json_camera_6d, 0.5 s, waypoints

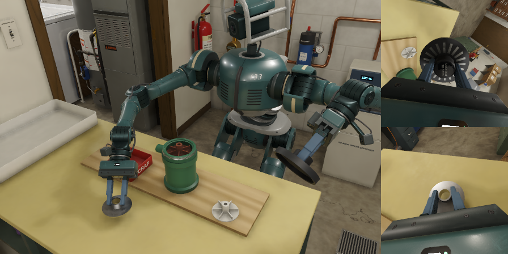R -224 223 940, 0 94 -35, -100 2 5, 30. L 269 76 752, -65 75 -5, -28 -30 -91, 46. Base. Camera 730, -4 -85 -52
{"right": {"position": [-0.224, 0.223, 0.940], "rotation": [-0.057, -0.352, -0.934, -0.998, 0.016, 0.055], "gripper": 0.030}, "left": {"position": [0.269, 0.076, 0.752], "rotation": [0.701, 0.584, -0.409, -0.282, -0.300, -0.911], "gripper": 0.046}, "base": [0.000, 0.000, 0.000]}

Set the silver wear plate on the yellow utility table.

{"right": {"position": [-0.228, 0.261, 0.954], "rotation": [-0.056, -0.355, -0.933, -0.998, 0.015, 0.055], "gripper": 0.000}, "left": {"position": [0.269, 0.075, 0.752], "rotation": [0.701, 0.584, -0.410, -0.282, -0.301, -0.911], "gripper": 0.037}, "base": [0.000, 0.000, 0.000]}
